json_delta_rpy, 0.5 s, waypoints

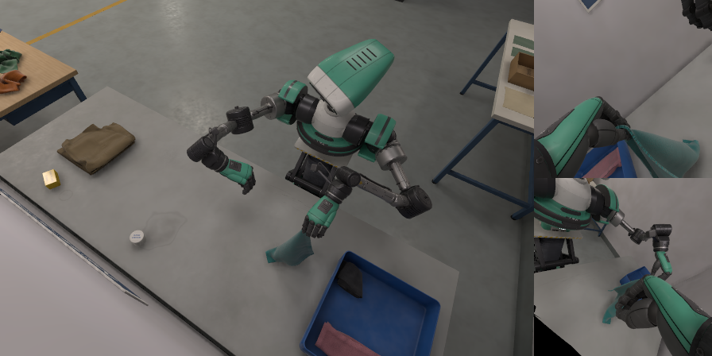R 548 -131 364, -3 9 -100, -45 89 9, 0, tips 14 43 124, 21 53 126, 4 52 125, -12 50 122, -27 52 109. L 565 130 322, 27 -4 -96, -95 16 -27, 0, tips 15 -41 126, 20 -55 127, 2 -50 127, -13 -47 121, -28 -49 110. Base. Camera 978 168 1161, -51 -25 -82, -50 86 5

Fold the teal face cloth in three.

{"right": {"thumb": {"thumb_x": 1.0, "thumb_y": 3.3, "thumb_z": -1.0}, "index": {"index_x": 0.0, "index_y": -3.5, "index_z": -1.4}, "middle": {"middle_x": 0.7, "middle_y": -0.3, "middle_z": -0.2}, "ring": {"ring_x": 0.0, "ring_y": 0.1, "ring_z": 0.0}, "little": {"little_x": 0.0, "little_y": 0.1, "little_z": 0.0}}, "left": {"position": {"x": 0.0, "y": 0.0, "z": 0.1}, "thumb": {"thumb_x": 1.9, "thumb_y": -23.0, "thumb_z": -8.9}, "index": {"index_x": -0.7, "index_y": 15.8, "index_z": -5.5}, "middle": {"middle_x": 2.3, "middle_y": 8.7, "middle_z": -4.6}, "ring": {"ring_x": 0.0, "ring_y": 0.1, "ring_z": 0.0}, "little": {"little_x": 0.0, "little_y": 0.1, "little_z": 0.0}}, "base": {"forward": 0.0, "left": -0.2, "turn_left": 0.0}}
